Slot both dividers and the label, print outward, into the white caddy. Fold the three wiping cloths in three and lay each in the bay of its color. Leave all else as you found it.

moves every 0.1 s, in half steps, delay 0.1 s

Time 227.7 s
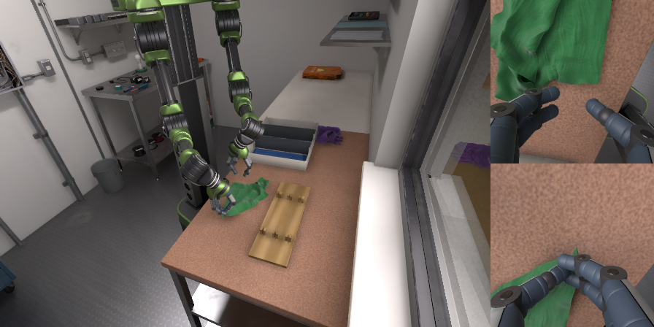C535 R466681429501600501401501488000t500490641i512493642m488497644e415622507 L483674485501600501403500523030t500524645i512477646m488477646e486608565

L474544476494500496500
L472558472494500496500
L481560479
L489554489
L496538500
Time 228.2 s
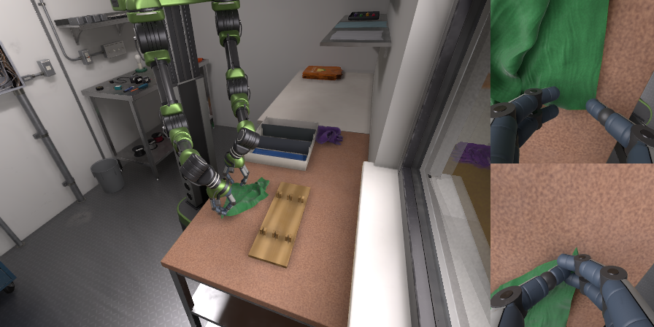C535 R466681429501600501401501488000t500490641i512493642m488497644e415622507 L479685479502600498403503523030t500524645i512477646m488477646e484603559

L498522504
L500508504
Lt500497500i500504500m500504500
Lt500496500i500505500m500505500
hold
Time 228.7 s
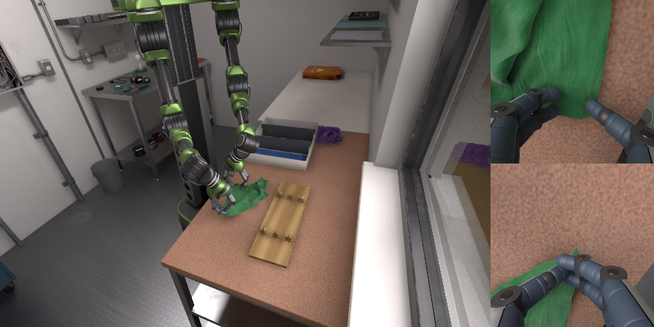C535 R466680430501600500401501488000t500490641i512493642m488497644e415622507 L478689479502600497403502523028t500523645i512479647m488479647e484599555

Lt500501500i500505500m500505500
Li500505500m500505500
Li500505500m500505500
Li500505500m500505500
L498504506t500501501i500505500m500506500
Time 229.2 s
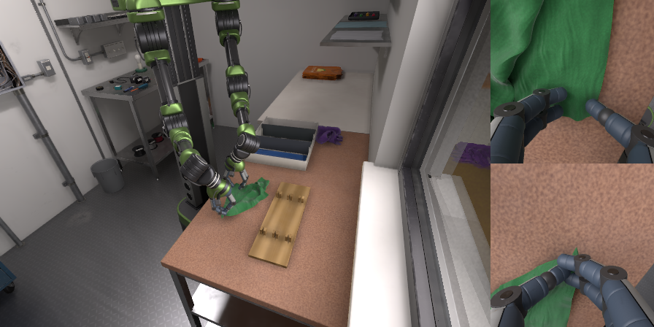C535 R466680429500600501401501488000t500490641i512493642m488497644e415622507 L479689478502600497403503523022t500524645i512486647m488483647e484599555

Li500505500
Li500505500m500501500
Li500505500
Li500505500
Li500505500
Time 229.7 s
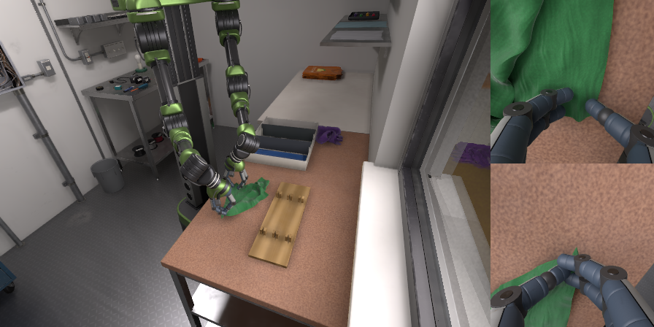C535 R466680429501600501401501488000t500490641i512493642m488497644e415622507 L479689479502600497403503523017t500524645i512493647m488485647e484599555

Li500505500
Lt500494499i500504498m500505498
Lt500481493i500513493m500515494
Lt500471486i500520487m500524489
Lt500472485i500520487m500522489
